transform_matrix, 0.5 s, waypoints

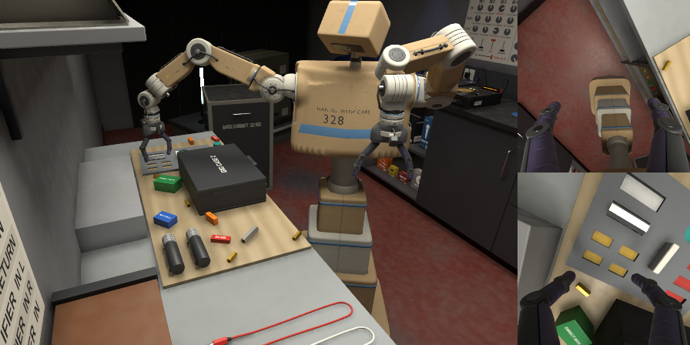R 46 -757 79, -1 0 -100, -80 60 1, 84, tips 0 -51 146, 0 50 147. L 406 59 228, 0 0 -100, 0 -100 0, 126, tips 0 75 146, 0 -74 147. Base. Camera 1358 -148 686, -89 -13 -45, -14 99 -1
right matrix: -0.597 -0.802 -0.005 0.046 -0.802 0.597 0.004 -0.757 0.000 0.007 -1.000 0.079; gripper: 0.084; thumb: 0.000 -0.051 0.146; index: 0.000 0.050 0.147
left matrix: 1.000 -0.001 -0.002 0.406 -0.001 -1.000 0.003 0.059 -0.002 -0.003 -1.000 0.228; gripper: 0.126; thumb: 0.000 0.075 0.146; index: 0.000 -0.074 0.147
base: 0.000 0.000 0.000

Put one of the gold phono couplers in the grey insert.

right matrix: -0.068 -0.998 -0.004 0.165 -0.998 0.067 0.007 -0.681 -0.007 0.005 -1.000 0.086
left matrix: 1.000 -0.001 -0.002 0.406 -0.001 -1.000 0.001 0.059 -0.002 -0.001 -1.000 0.228
